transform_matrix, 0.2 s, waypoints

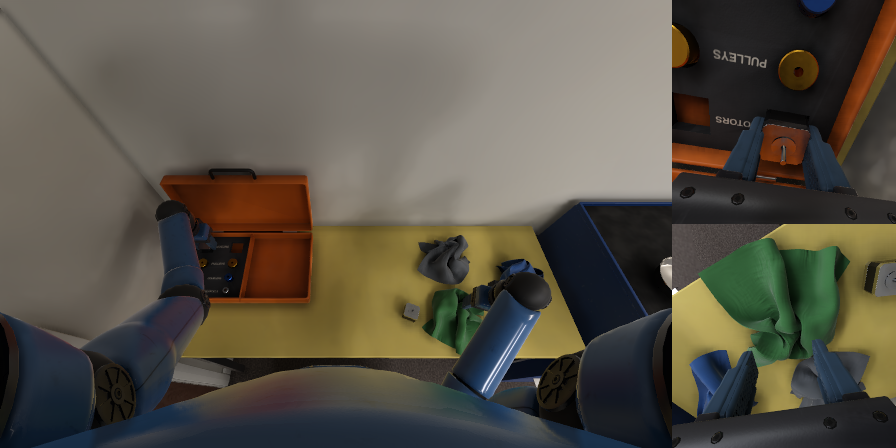R 317 -387 132, 14 -4 -99, 29 96 0, 58. L 556 447 40, 10 0 -99, 0 100 0, 41. Base. Head 0 57. Camera 100 0 887, 54 0 -84, 0 -100 0
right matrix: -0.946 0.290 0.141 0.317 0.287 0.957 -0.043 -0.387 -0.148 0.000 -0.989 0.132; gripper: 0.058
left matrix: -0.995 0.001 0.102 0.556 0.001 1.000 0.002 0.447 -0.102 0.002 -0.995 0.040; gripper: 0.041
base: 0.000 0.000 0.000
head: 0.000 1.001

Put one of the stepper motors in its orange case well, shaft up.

right matrix: -0.946 0.291 0.142 0.316 0.287 0.957 -0.043 -0.387 -0.148 0.000 -0.989 0.132
left matrix: -0.995 0.001 0.103 0.555 0.001 1.000 0.002 0.447 -0.103 0.002 -0.995 0.037; gripper: 0.032
